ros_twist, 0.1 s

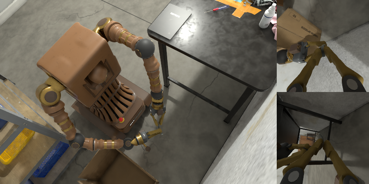R 527 -10 377, 47 85 -22, -9 -20 -98, 2. L 501 23 420, 32 -51 -80, 57 78 -27, 8. Camera 791 -197 1681, -37 23 -90, 78 60 -17

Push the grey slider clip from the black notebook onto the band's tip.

right_twist: {linear: {x: 0.000, y: 0.000, z: 0.000}, angular: {x: 0.00, y: 0.00, z: 0.00}}
right_gripper: {position: 0.000}
left_twist: {linear: {x: -0.004, y: 0.000, z: -0.002}, angular: {x: 0.00, y: 0.00, z: 0.00}}
left_gripper: {position: 0.020}
